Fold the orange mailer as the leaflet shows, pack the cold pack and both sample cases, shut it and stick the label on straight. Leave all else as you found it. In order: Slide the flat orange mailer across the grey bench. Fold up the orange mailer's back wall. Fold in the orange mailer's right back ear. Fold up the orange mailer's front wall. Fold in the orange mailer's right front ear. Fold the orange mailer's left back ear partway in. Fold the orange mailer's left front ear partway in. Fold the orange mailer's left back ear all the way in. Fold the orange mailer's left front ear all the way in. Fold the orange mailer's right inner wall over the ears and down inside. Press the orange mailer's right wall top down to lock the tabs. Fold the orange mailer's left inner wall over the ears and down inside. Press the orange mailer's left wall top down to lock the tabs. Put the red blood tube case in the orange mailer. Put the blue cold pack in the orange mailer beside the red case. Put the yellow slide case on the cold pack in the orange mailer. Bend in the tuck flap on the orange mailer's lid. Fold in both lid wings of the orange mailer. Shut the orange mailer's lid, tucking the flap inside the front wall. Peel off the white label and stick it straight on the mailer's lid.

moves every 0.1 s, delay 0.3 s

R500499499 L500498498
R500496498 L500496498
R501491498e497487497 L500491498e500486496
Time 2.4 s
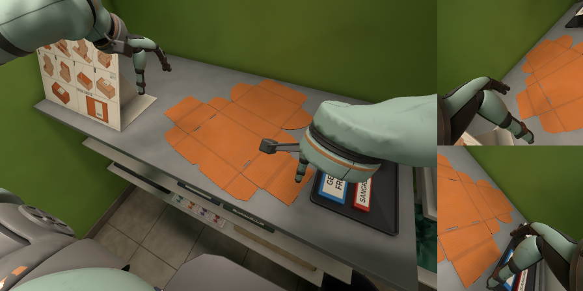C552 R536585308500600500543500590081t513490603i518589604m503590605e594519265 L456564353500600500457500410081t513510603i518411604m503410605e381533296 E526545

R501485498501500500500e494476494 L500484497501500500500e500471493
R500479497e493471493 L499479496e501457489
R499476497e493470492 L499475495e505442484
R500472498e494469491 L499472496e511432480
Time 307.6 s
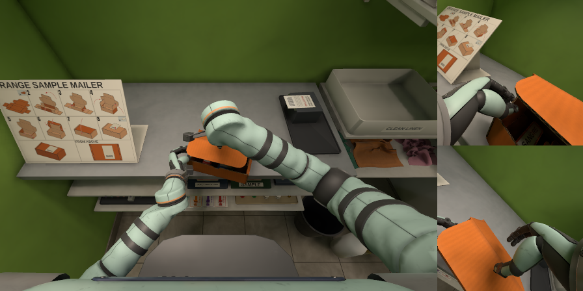C555 R498616341501600502509498600048t512509604i517570605m504569605e561602294 L473639344557539572579500438000t512465604i518453605m503456604e424624238 E500554

hold
hold
L501500499500498500500
L501500499500495500500
L501500499500493500500
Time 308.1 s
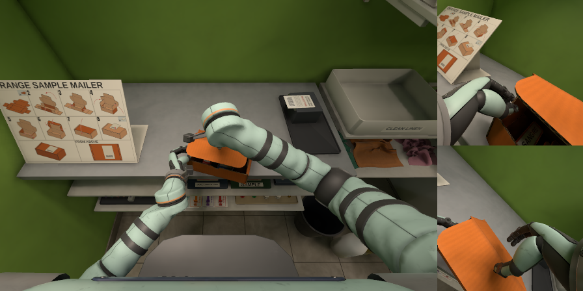C555 R498616341500600502509498600048t512509604i517570605m504569605e562602294 L473639344557539572579500438000t512465604i518453605m503456604e424624238 E500554

L501501499500492501500
L501501499500491501500
L501501499500491500500
L501501499500493500500t503479489m500499501
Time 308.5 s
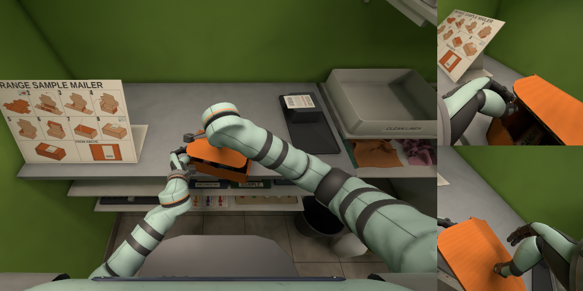C555 R498616341500600502509498600048t512509604i517570605m504569605e562602294 L473639344552539576583500444000t512464604i518454605m503456604e429625237 E500554

L501501499500494500500
hold
hold
R495501495499507500500e489502499
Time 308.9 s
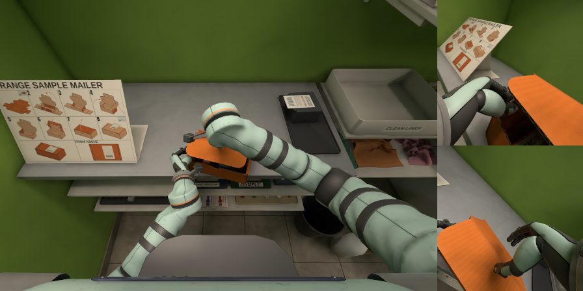C555 R498616341500600502509498600048t512509604i517570605m504569605e562602295 L473639344542538582589500454000t512464604i518453605m503456604e437625235 E500554

R491504490499514500500e479505496
R490505490500513500500e479507493
R493506493500509500500e485507492 Lt502485493i498515493
R497508496501505499500 Lt501495498i499505498
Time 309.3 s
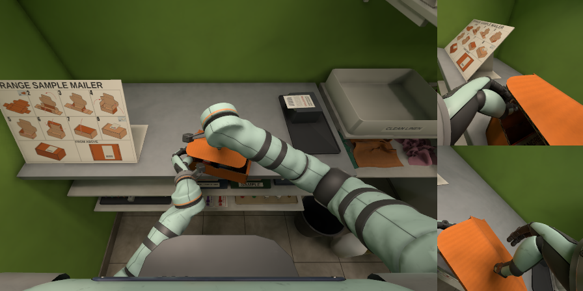C555 R497617340500600502513498599048t512509604i517570605m504569605e560602294 L473639344540538583590500457000t512463603i518453605m504456605e439625235 E500554

R500507498502502499500 L500500500499500501500t500501500i501499500m500499500
R500504499 L500499500t500501500m500498500
L500498500500500500500t500501500i501498500m500497500
R500499499 L499497499t500502500i501498500m500496501
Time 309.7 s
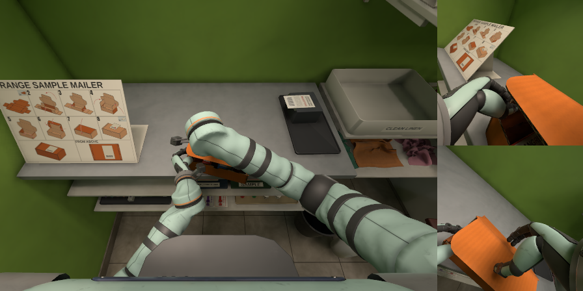C555 R495620337501600502528498596048t512509604i517570605m504569605e554605292 L473639344540538583590500457000t512464603i515453605m504456605e439625235 E500554

L499497499t500506500i501494500m500492501
Rt500500501 Lt501514500i500490500m500488501
Lt501514501i500490500m500488500
hold
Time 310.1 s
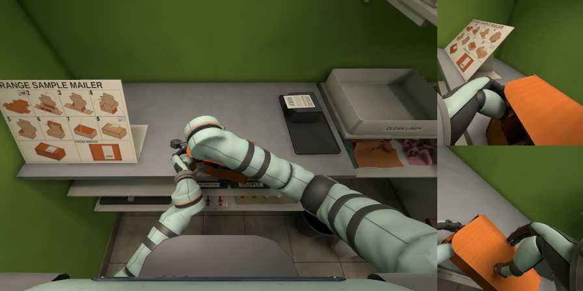C555 R495622337501600503528497596048t513509604i517570605m504569605e554605291 L473639344539539583590500457002t512466604i518451605m504453604e439625234 E500554

hold
Lt500503500m500498500
Li499499500
Lt500501500
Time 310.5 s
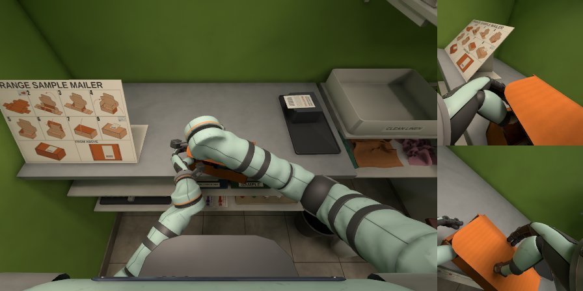C555 R495622337501600503528497596048t513509605i517570605m504569605e554605291 L473639344539539583590500457027t513480604i518440605m504441605e439625234 E500554

Rt501499499
L501498499
hold
L501498499
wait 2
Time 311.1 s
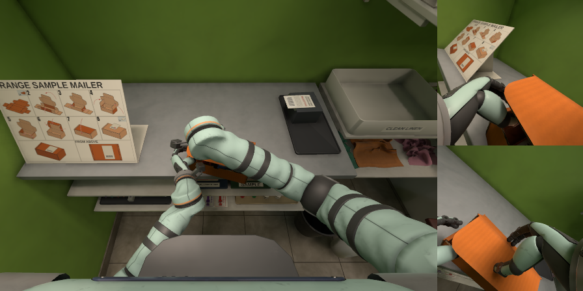C555 R495622337501600503528497596048t513509604i517570605m504569605e554605291 L473639344539539583590500457031t512483605i517439605m504439605e440625234 E500554

L499497492
Rt500501500 L497495485
L493493480e490499483
L487491478t500503500i500498500m500497500e485498481
Rt499501501 L477489486t500508500i500492500m500492500e482498485
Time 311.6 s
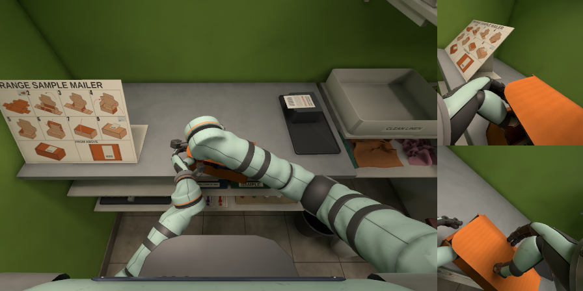C555 R495622337501600503528497596049t513508604i517570605m504569605e554605291 L473638343539539583590500457031t512483605i517439605m504439605e439625233 E500554

L470487497t500512500i500488500m500488500e478498493
L471488502500503503500
L477489504499508506500
L488491506499514511500
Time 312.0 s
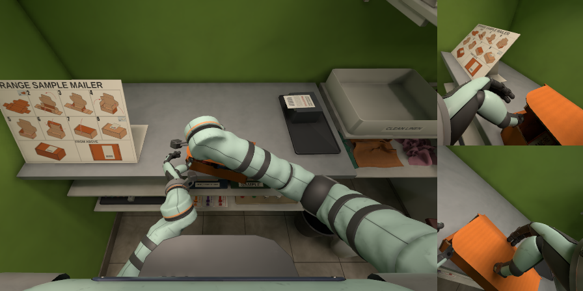C555 R495622337501600503528497596048t513509604i517570605m504569605e554605291 L467635335539539583590500457037t512485605i517436605m504436605e433624226 E500554

L497493507499519515500
L501493507498522517500e448484528
Rt500500499 L502493507498523518500e446478534
L502493508498523518500e450473536
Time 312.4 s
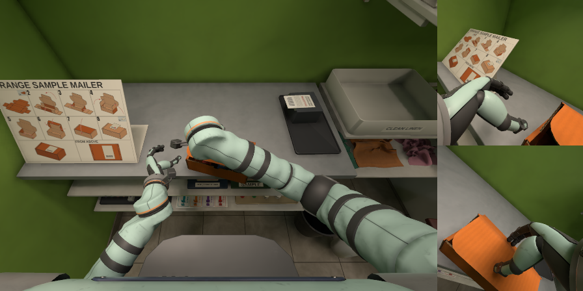C555 R495622337501600503528497596048t512509605i517570605m504569605e554605291 L457631337546544577584508446055t512494605i517427605m504427605e419622228 E500554

Rt500499499 L502493508498523518500e455468539
L503493508498523518500e459463541
L503493507498523517500
L504493507497523517500
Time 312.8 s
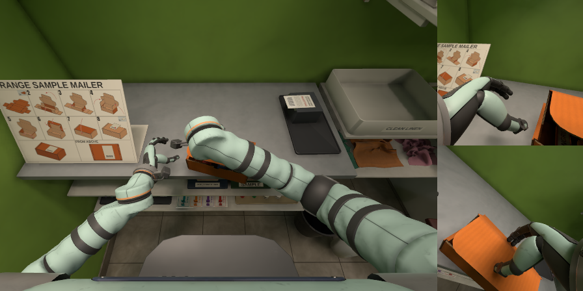C555 R495622337501600503528497596048t512509604i517570605m504569605e555605291 L458629340555560558556525421056t512495605i517427605m504426605e397613242 E500554

L504493507497523518500
Rt501500501 L504494507498524518500
L504494507498523517500
L504493508497523517500
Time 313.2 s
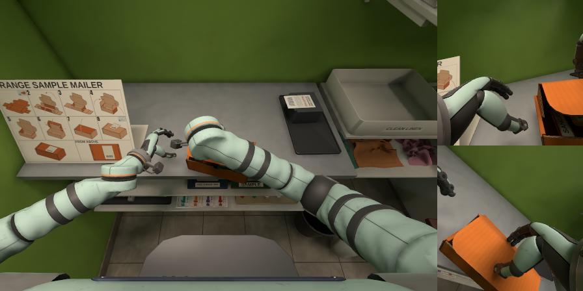C555 R495622337501600503528497596048t512509604i517570605m504569605e555605291 L459628343553576537518533407056t512495605i517427605m504426605e382596259 E500554

Rt501501500 L505493507497523518500
L505493507497523518500
L505494507498523518500e516444540
L507494507498523517500e524445539
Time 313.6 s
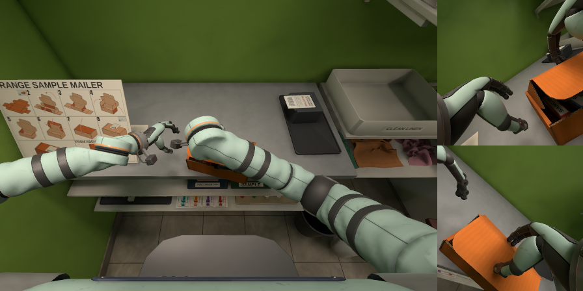C555 R495622337501600503528497596048t512509605i517570605m504569605e555605291 L460626345542588520481530407056t512495605i517427605m504426605e377575277 E500554

L508494508499523516500
L510494508500522513500
L511496508500521510500
L511496510502520508500e534472521
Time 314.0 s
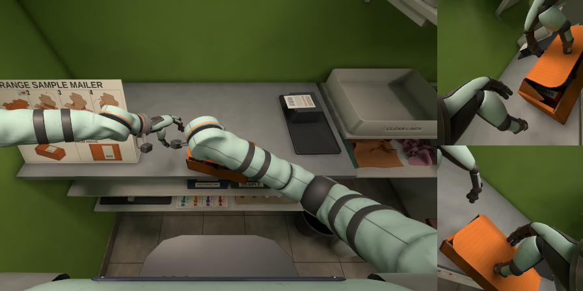C555 R495622336501600503528497596048t513509604i517570605m504569605e555605291 L461625349518598505440515422056t512495605i517427605m504426605e384552293 E500554

L513495513504520507500
L518497511503523505500
L520498513504526503500
L523499515505527501500
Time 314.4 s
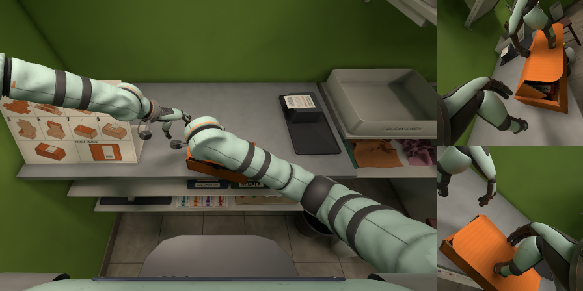C555 R495622336501600503528497596048t513509604i517570605m504569605e554605290 L464623353503600503417504445056t512495605i517427605m504426605e398535305 E500554

L528501516505527500500
L535504516505525501500
L543510515505522501500e551525515
L548516513504518501500e561524513
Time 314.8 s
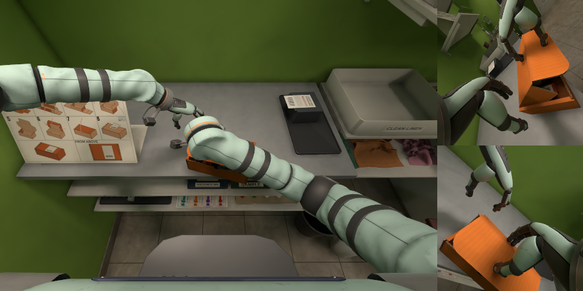C555 R495621336501600503528497596048t513509604i517570605m504569605e555605290 L474623360500600508402502480056t512495605i517427605m504426605e403550308 E500554

Rt499500500 L545525508503513501500e561526506
L536531504503509500500e556527499
L520520501502505500500e535517497
Rt499501500 L506505499e512505498
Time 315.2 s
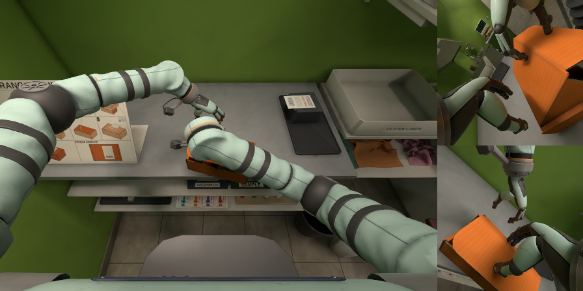C555 R495622336501600503528497596048t513509604i517570605m504569605e554605290 L488627367503599513401502512056t512495605i517427605m504426605e424562314 E500554

hold
hold
hold
L500499499
